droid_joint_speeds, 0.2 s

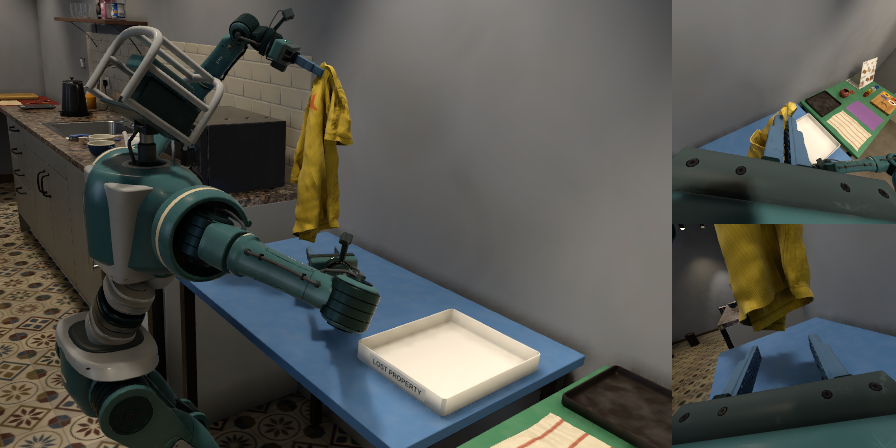R joints 66 67 -93 119 37 20 -150, 437 -88 980, 40 92 1, 92 -40 0, 62. L joints 126 28 -65 84 -85 72 26, 475 13 1414, 65 -63 -43, -70 -72 0, 4. Torso joints 354. Base. Camera -413 -1198 1507, 59 74 -31, 79 -61 5

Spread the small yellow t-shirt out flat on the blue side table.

[-0.36, -0.25, 0.32, -0.04, 0.23, -0.22, -0.39, 0.44, 0.00, 0.00, 0.00, 0.00, 0.00, 0.00, 0.00, 0.98, 0.000, 0.000, 0.000, 0.00]
